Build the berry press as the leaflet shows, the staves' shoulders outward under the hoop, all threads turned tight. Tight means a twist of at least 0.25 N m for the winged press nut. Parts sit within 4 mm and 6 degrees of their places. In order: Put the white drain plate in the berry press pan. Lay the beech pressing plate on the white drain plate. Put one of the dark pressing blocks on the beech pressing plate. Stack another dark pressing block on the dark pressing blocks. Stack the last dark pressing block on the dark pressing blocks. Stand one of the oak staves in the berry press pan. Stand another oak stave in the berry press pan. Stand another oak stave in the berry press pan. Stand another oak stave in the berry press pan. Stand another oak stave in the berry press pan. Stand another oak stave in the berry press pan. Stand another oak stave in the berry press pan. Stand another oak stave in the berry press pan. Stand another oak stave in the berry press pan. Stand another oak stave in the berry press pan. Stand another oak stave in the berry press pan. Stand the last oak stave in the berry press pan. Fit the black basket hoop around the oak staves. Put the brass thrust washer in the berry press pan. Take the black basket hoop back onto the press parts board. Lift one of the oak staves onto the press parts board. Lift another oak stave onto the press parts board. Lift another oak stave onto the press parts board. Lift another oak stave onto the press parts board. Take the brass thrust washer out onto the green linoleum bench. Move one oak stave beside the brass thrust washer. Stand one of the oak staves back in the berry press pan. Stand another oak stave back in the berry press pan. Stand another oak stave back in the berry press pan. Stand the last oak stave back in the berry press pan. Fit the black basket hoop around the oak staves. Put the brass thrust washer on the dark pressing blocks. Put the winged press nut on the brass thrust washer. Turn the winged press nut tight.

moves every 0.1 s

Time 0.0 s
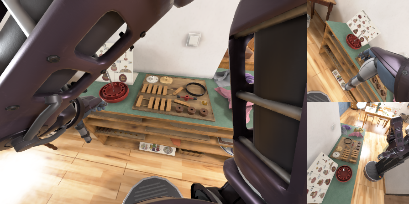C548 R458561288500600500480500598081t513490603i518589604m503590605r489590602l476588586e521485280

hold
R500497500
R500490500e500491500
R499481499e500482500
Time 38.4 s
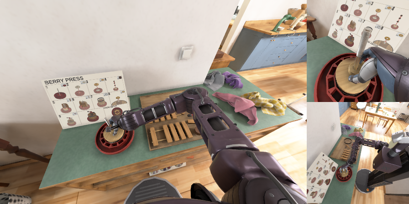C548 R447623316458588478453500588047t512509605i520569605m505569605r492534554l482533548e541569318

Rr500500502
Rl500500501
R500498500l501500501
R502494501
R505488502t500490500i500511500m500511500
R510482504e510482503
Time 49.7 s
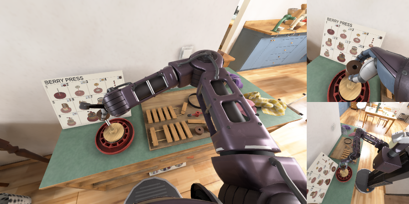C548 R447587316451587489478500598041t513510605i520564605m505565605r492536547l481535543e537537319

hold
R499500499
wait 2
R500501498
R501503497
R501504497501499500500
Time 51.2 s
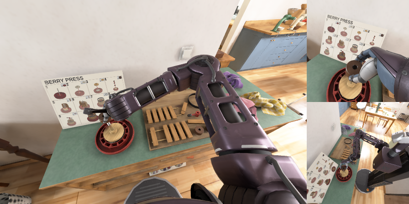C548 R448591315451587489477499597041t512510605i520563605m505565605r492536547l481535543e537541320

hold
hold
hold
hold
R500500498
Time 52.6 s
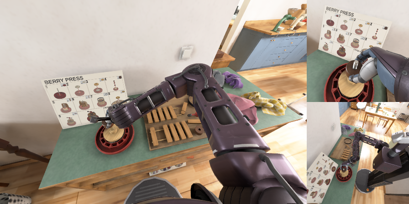C548 R448603315451587489477499597041t512510605i520563605m505565605r492536547l481535543e536549320

R500535499
R500528498
R499517499
R500510499
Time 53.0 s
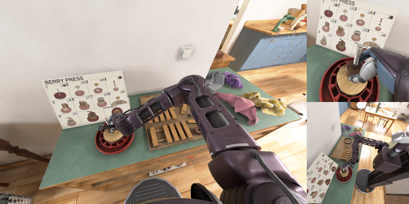C548 R448615315451587489477499597041t512510605i520563605m505565605r492536547l481535543e535558320

hold
R500501499t501515498i499493499m500493498
Rt500505500i500498500m500497500
Rt500499500i500501500m500501500
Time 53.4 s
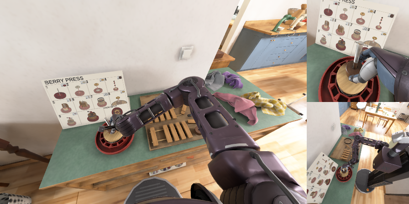C548 R448616315451587489477499597042t512510605i520564606m505565605r492536547l481535543e535559320

Rt500497500i500503500m500503500
Rt500495500i500505500m500505500
Rt500491500i500512500m500511500r500500503l501498502
Rt501495500i500510500m500509500r500499503l500499502
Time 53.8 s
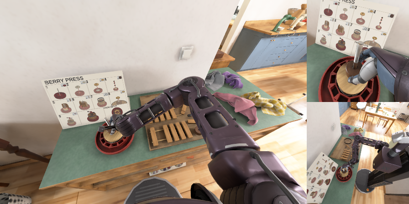C548 R448616315451587489477499597054t512504605i520570606m505571606r492536547l482535543e535559320

Rr500498506l500499505
Rm500501500r500499503l500499504
Rt500501500l500500503
Rr500500502
Rl501500501
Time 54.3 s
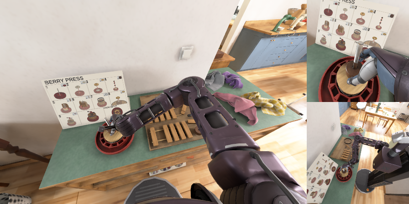C548 R448616315451587489477499597061t513502605i520577606m505576606r492534553l481534549e535559320

hold
Rr500500502
R500498499l500500501
R502494500
R506488501t500496500i500503500m500503500e505487501
R511482501
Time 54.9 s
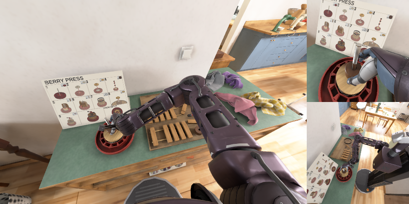C548 R448615315451587489477499597062t513502605i520577606m505576606r492534555l482533550e536557320

R519479503500501500500t500497500
R528479506499503500500
R538484510500506499500
R549492513500508499500e546491494
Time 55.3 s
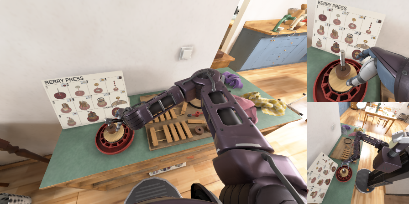C548 R457607317451586490480500598068t513499605i520579606m505579606r492534555l482533550e547552320

R558499516500511500500e554494490
R564506518500513500500e559500485
R567509519500515500500e560503480
R568512519500515499500
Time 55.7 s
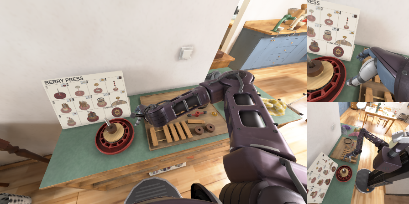C548 R483608326450586499497499600068t513499605i520579606m505579606r492534555l482533550e569551315

R568510519499515499500
R569510519500515499500e557504463
R569511517500516500500e552502460
R569511513500516500500e548503456
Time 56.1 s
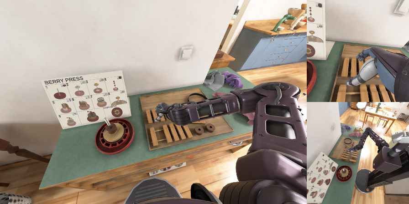C548 R509612334451587509517500598068t513499605i520579606m505579606r492534555l482533550e590553302

R569511506500516500500e543503453
R569510498500515499500
R569510490500515499500
R569510484500516499500
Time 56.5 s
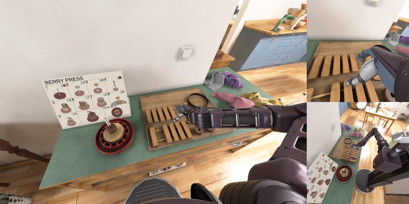C548 R537616335454587519537500593068t513499605i520579606m505579606r492534555l482533550e607554282

R569510481500516500500
R568510479500516500500
R569511479500515500500
R569511479500515499500e509499437
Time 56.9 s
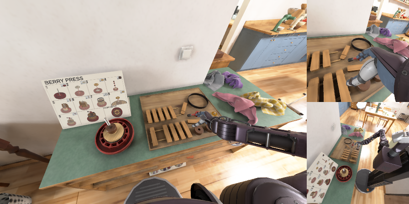C548 R563620328458586528556500583068t513499605i520579606m505579606r492534555l482533550e616555257

R566510481500515499500e504501444
R558508483500513500500
R546507486499511500500
R532505491500508500500
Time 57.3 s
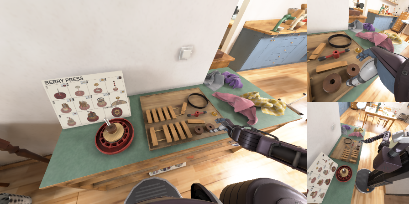C548 R587624322464587535569500572068t513499605i520579606m505579606r492534555l482533550e617554238

R518503495
R508501498500502499500
hold
hold
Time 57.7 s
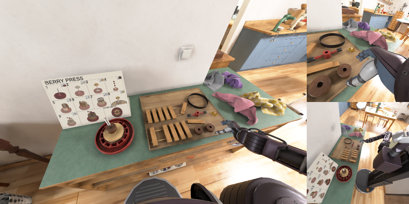C548 R592625320466587536572500569068t513499605i520579606m505579606r492534555l482533550e617554235

hold
hold
R499500501
R498500502
hold
